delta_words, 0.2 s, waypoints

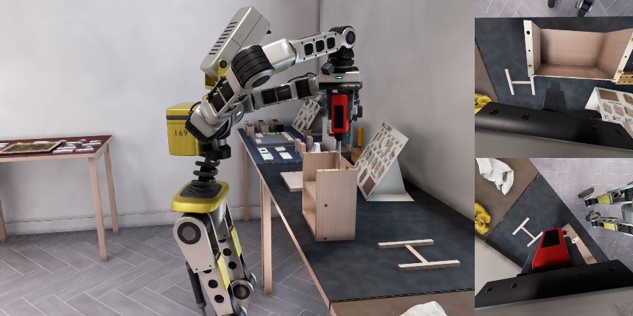R 282 192 1172, 1 100 -1, -91 1 41, 42. L 353 307 1360, 2 100 -1, 14 1 99, 0. Base. Camera 1432, -1 25 97, 100 3 0

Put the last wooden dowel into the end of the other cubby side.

R up 1 away 1 close 10 L right 10 up 4 away 49 ccw 12 open 1 B500500500
